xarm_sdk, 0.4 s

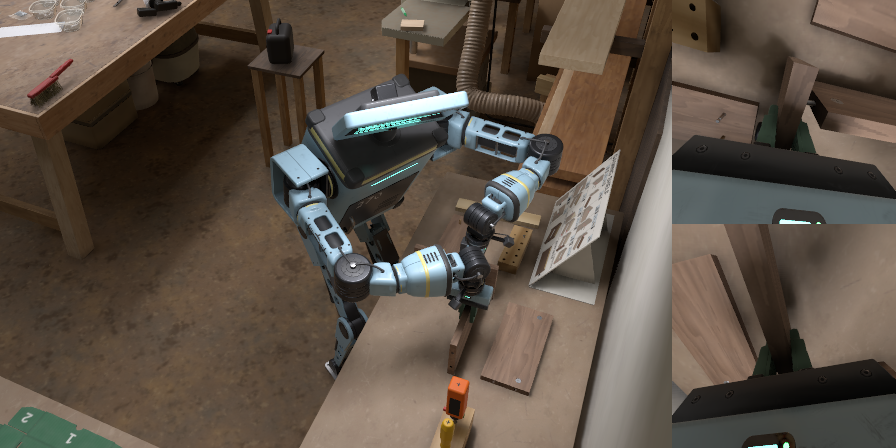R 537 -36 870, 0 0 -100, -86 -52 0, 18. L 424 96 870, 0 0 -100, 51 -86 0, 18. Base. Camera 1334 -937 2312, -62 39 -68, 57 82 -5
right.set_servo_cartesian([537.2, -35.9, 870.3, -179.8, 0.1, -59.0])
right.set_gripper_position(138)
left.set_servo_cartesian([424.2, 95.7, 870.2, 179.8, -0.1, 30.8])
left.set_gripper_position(138)
base.move(0.0, 0.0, 0.0)

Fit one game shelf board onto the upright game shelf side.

right.set_servo_cartesian([536.2, -32.9, 869.3, -179.6, -0.2, -58.9])
right.set_gripper_position(0)
left.set_servo_cartesian([423.9, 95.5, 869.7, 179.8, 0.4, 30.7])
left.set_gripper_position(0)
